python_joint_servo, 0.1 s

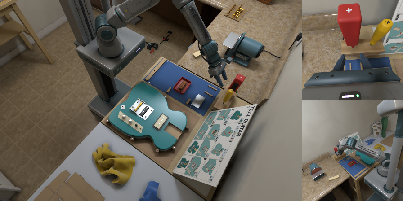R joints -46 54 -41 91 71 14 -36, 735 189 131, 64 1 -77, 0 -100 -1, 46. Torso joints 607. Base. Camera 748 -555 988, -28 41 -87, 82 58 1
arm.servo_j([-0.805, 0.934, -0.715, 1.591, 1.246, 0.251, -0.632])
arm.gripper.move(0.046)
torso.move(0.607)
base.move(0.000, 0.000, 0.000)

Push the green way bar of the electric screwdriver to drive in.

arm.servo_j([-0.672, 0.908, -0.497, 1.588, 1.309, 0.057, -0.789])
arm.gripper.move(0.021)
